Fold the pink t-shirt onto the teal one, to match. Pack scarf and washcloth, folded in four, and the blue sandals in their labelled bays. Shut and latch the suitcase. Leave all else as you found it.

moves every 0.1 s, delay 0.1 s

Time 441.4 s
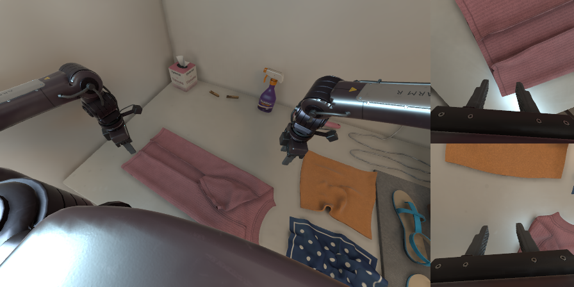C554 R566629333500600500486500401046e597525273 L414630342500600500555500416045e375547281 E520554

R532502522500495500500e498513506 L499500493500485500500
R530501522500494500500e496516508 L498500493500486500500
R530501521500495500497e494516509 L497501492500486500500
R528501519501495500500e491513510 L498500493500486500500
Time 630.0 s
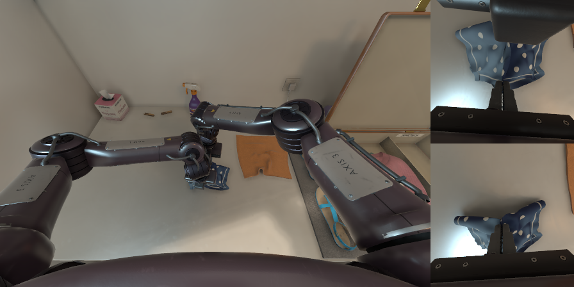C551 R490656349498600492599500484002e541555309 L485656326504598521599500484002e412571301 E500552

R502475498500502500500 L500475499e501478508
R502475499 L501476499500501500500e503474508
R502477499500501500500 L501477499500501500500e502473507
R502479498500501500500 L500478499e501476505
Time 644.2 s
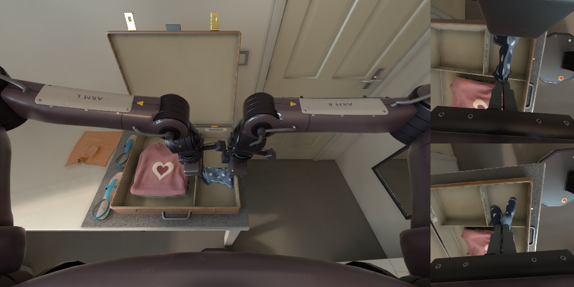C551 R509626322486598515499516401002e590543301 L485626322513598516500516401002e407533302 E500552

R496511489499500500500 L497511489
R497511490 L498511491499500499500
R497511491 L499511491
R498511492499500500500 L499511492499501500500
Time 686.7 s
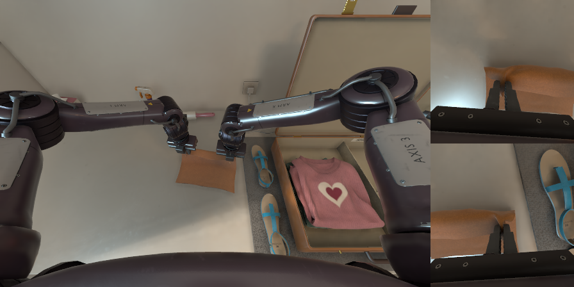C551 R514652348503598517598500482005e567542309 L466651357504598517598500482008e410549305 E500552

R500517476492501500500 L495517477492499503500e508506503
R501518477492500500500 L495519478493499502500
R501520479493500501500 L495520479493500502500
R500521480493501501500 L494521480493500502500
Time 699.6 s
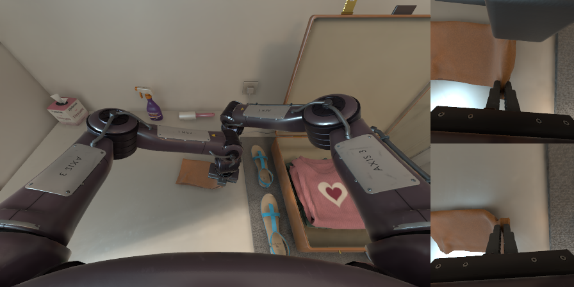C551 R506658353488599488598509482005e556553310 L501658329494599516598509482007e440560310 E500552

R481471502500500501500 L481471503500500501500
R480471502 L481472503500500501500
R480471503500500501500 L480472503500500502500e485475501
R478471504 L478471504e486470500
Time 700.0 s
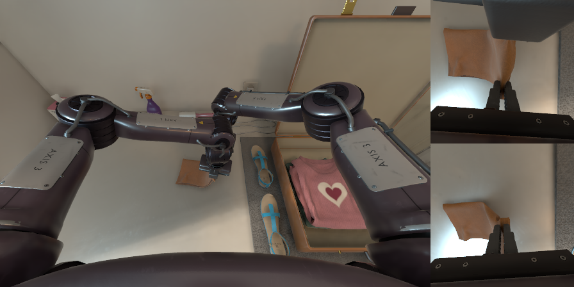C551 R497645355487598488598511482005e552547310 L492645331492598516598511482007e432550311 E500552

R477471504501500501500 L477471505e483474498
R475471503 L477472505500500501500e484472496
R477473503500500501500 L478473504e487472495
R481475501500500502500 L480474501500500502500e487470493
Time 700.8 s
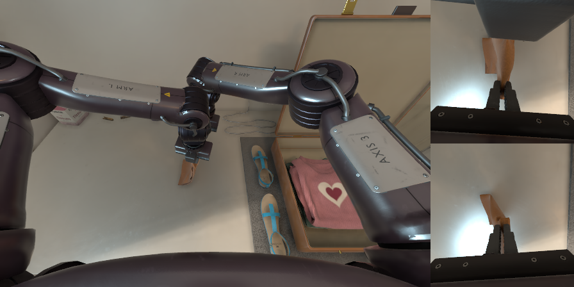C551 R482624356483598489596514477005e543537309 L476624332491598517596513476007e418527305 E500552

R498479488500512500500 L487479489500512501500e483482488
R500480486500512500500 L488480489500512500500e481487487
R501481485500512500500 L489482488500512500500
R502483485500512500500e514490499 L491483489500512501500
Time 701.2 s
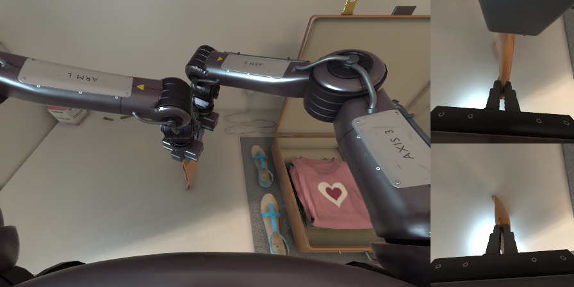C551 R481615351482598493590514460005e551533309 L471616328494598519590514459007e409519299 E500552

R504485484500512500500e514488498 L493485491499512501500
R506488485500512500500e516492498 L496488492499512500500
R508491485500512500500e515498499 L499490493500513500500
R509493486500512500500e516500499 L502492494501512500500
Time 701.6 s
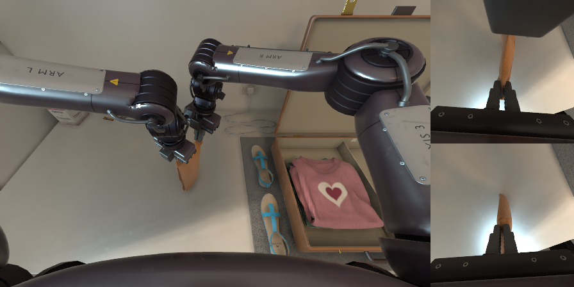C551 R483610345481598496581514444005e559530308 L468610325497598519581514443007e404517295 E500552

R510494485500512500500e518499498 L505494493500512501500
R512495484501512501500e520495496 L506495493500512501500
R513495483501512501500e520493495 L507495492501512500500
R515496482500512500500e519495495 L508495490501512500500
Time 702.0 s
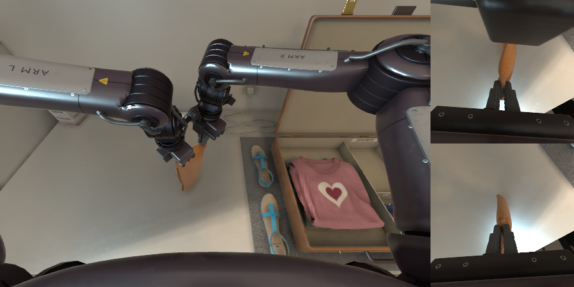C551 R487608338480598501569515430005e568528307 L470608322500598520569515430007e403515293 E500552

R514496482500512500500 L509496489501513501500
R515497481500512501500 L509497489501513501500
R516497482500512501500 L509497489500512500500
R516497482501512500500 L509497490500512500500
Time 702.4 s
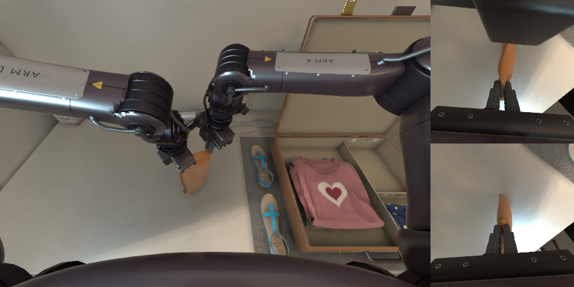C551 R494607331479598505555516418005e577528304 L474607318503598521555516418007e403514293 E500552

R515497482501512500500e514495493 L508497490501512501500
R514497483500512500500e514489491 L508498490501512501500
R514498484500512500500e513492492 L508498491501512500500
R513498485501512500500 L507498493501512500500
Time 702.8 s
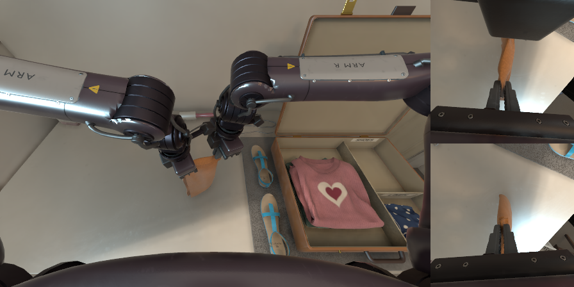C551 R500606324481598510539517409005e584525301 L477606314506597521539517409007e404513293 E500552

R512498486501512500500 L507498495501512500500
R512498486501512500500 L508498496501513500500
R512499487501512500500e508495494 L509498496501513501500
R511499487501512500500e507487492 L509499496501512501500
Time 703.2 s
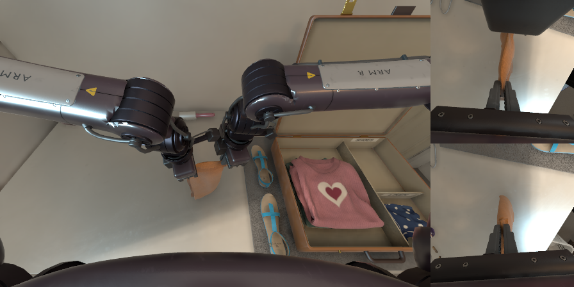C551 R505605318483597515521519404005e588524298 L481606313510597521521519404007e405513293 E500552

R511498487501511500500e506490493 L510499497501512500500
R510498488501511500500e506498496 L509498498501511500500
R508499490500510500500e504501498 L508498499501510500500
R507500492500508500500e503499498 L506499499501508500500e501504503
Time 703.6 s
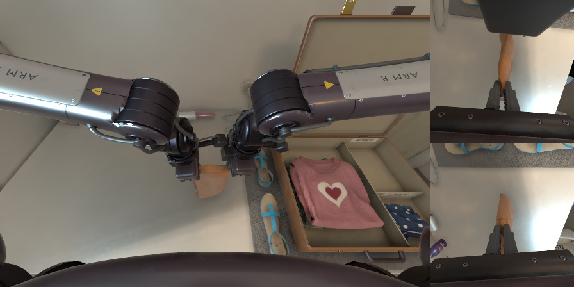C551 R509605314485597519505520402005e590521296 L484605312513597521504520402007e406513294 E500552

R505500494501506500500 L505500499501506500500
R503499496
hold
hold
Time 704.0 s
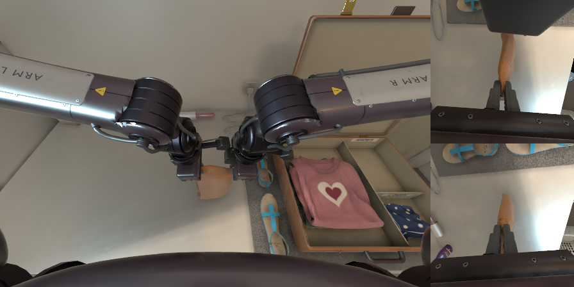C551 R511605312486597521500521402005e591521295 L486605312514597521499521402007e406514295 E500552

hold
hold
hold
hold
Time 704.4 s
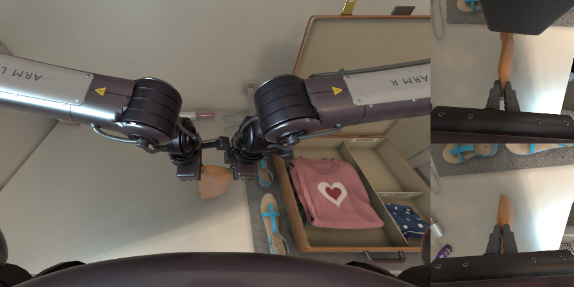C551 R511605312486597521500521402005e591521295 L486605312514597521499521402007e406514295 E500552

hold
hold
hold
hold
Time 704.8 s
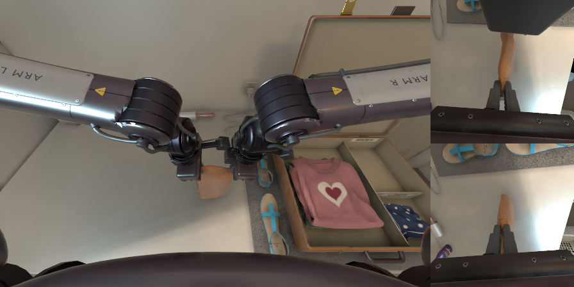C551 R511605312486597520500521402005e591521295 L486605312514597521500521402007e406514295 E500552

hold
hold
hold
hold
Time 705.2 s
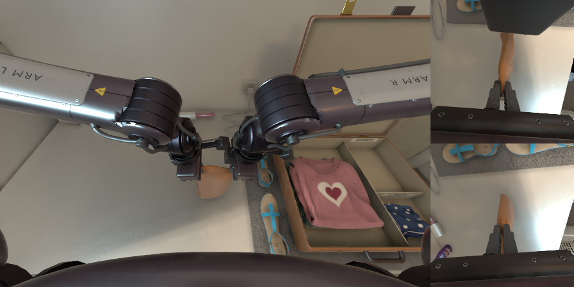C551 R511605312486597520500521402005e591521295 L486605312514597521500521402007e406514295 E500552

hold
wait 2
R500497499 L500497499
R500491499e500493501 L500491499e500493500
R500484499e499484501 L500483498e500484501
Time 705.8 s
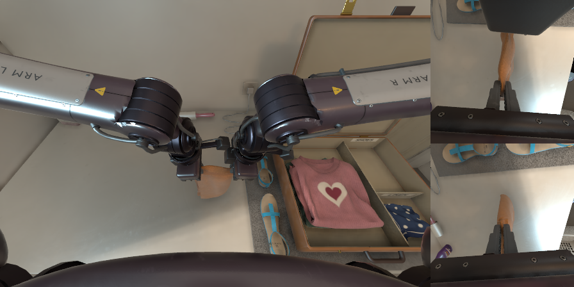C551 R511604312486597520500521402005e591520295 L486605312514597521500521402007e406513295 E500552

R500477499e499478501 L500477498e500479500
R500473498e500477499 L500473498e499478499
R500474499e500478499 L500473499e499479499
R500479499e500481501 L500478499e500480500
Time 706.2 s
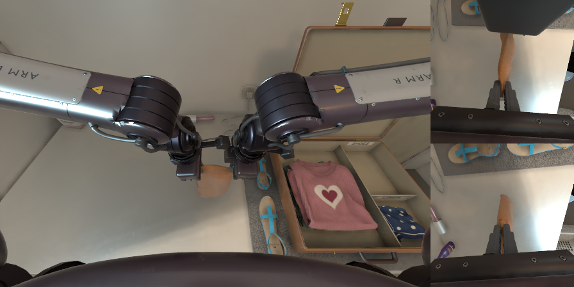C551 R511603312486597521500521402005e591519294 L486604312514597521500521402007e406512294 E500552

R500480499e500481501 L500480499e500480501
R500479499e500480501 L500479499e500480501
R500478499e500479500 L500478499e500479500
R500480498e499481501 L500481499e500481501
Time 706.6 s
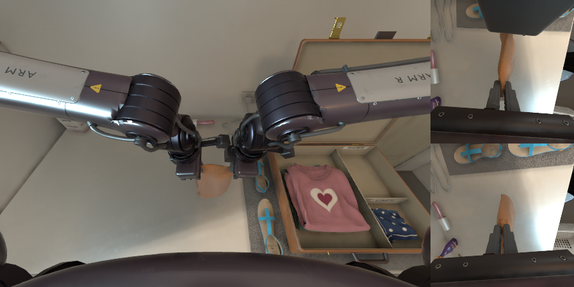C551 R511603312486597520500521402005e591520294 L486604312514597521500521402007e406513294 E500552

R500486498e499484502 L500486498e501484503
hold
hold
hold
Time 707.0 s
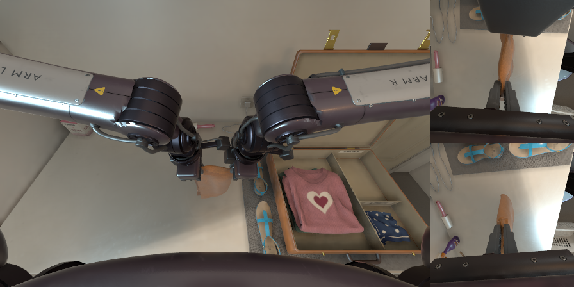C551 R511605312486597520500521402005e591521295 L486606312514597521500521402007e406514295 E500552

hold
hold
hold
B497498500
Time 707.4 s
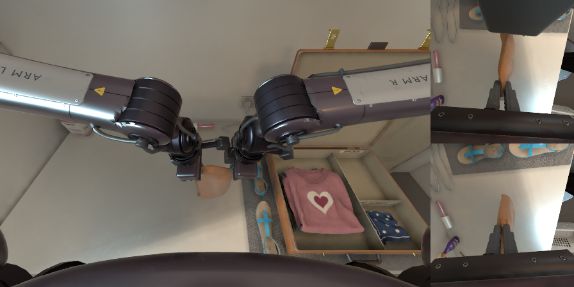C551 R511605312486597520500521402005e591521295 L486605312514597521500521402007e406514295 E500552

B490491500
B480482500
B470473500
B462466500
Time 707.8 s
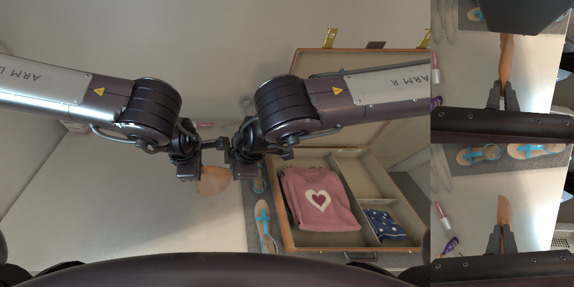C552 R511605311487597520500520402005e596520290 L486606311515597520500520402007e411513290 E500552

B457461500
B456460500
B457462500
B462466500
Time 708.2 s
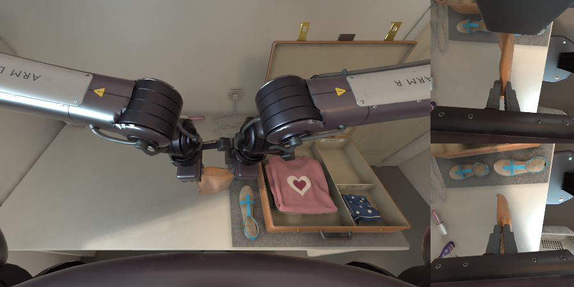C551 R510604312486597521500521402005e592521294 L486605312514597521499521402007e407514294 E500552

B469472500
B478480500
B488490500
B497496500
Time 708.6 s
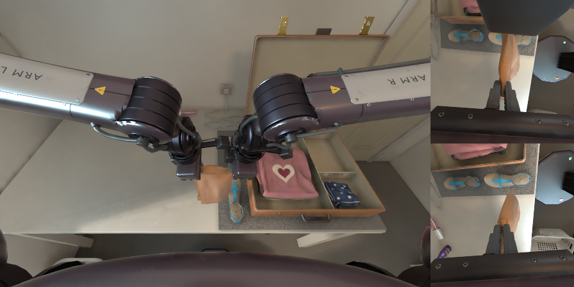C551 R510605313486597521500521402005e590521296 L485605313514597521499521402007e405514296 E500552

B501495500
B501490500
B500484500
B499477500
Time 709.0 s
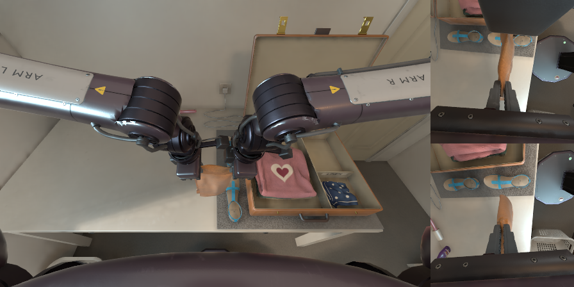C551 R511605312487597520500520402005e594521294 L486606312515597520500521402007e409514294 E500552

B499471500
B500466500
B500462500
B500457500
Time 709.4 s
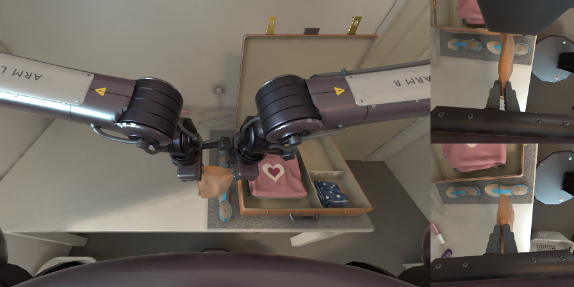C551 R511605312486597521500521402005e594521295 L486605312514597521499521402007e409514296 E500552

B500453500
B500450500
B500447500
B500443500
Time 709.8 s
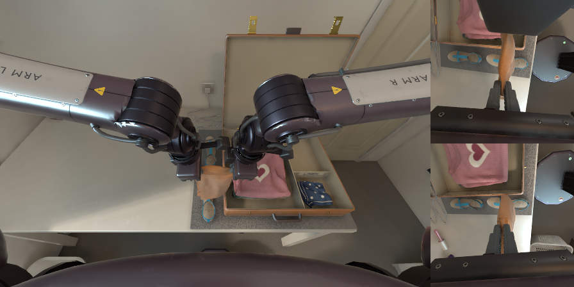C551 R511605312486597520500521402005e595521294 L486605312515597521500521402007e410514294 E500552

B500441500
B500439500
B500437499
B500436500
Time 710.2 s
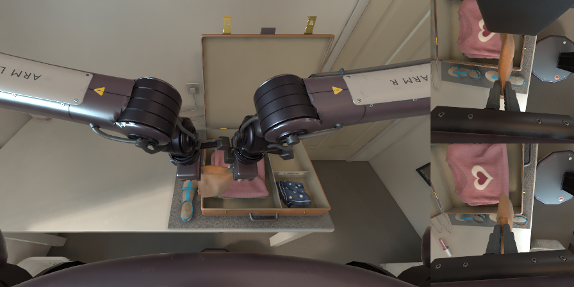C551 R511605312486597521500521402005e595521295 L486605312514597521500521402007e410514295 E500552

B500436500
B500437500
B500437500
B500439500
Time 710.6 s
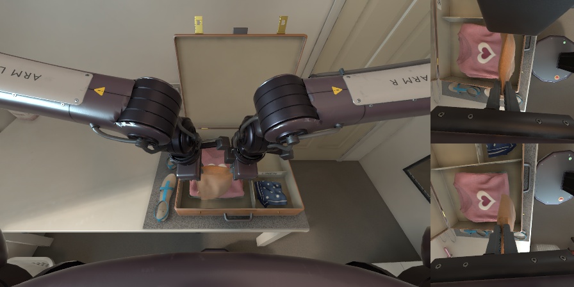C551 R511605312486597520500521402005e594521295 L486605312514597521500521402007e409514295 E500552

B500440500
B500442500
B500445500
B500448500
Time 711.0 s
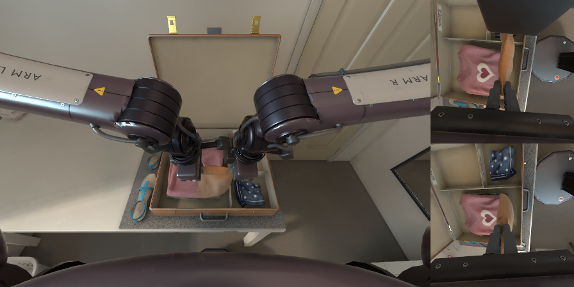C551 R511605312486597520500521402005e594521295 L486605312514597521500521402007e409514295 E500552

B500452500
B500456500
B500461500
B500466500
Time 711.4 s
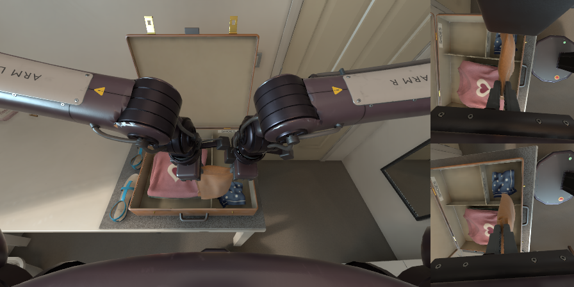C551 R510605312486597520500521402005e592521295 L486605312514597521499521402007e407514295 E500552

B500470500
B500475500
B500481500
B500487500
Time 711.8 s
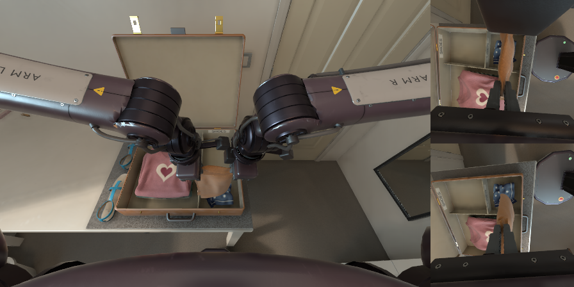C551 R510605312486597520500521402005e591521295 L485605312514597521499521402007e406514295 E500552

B500493500
hold
hold
hold
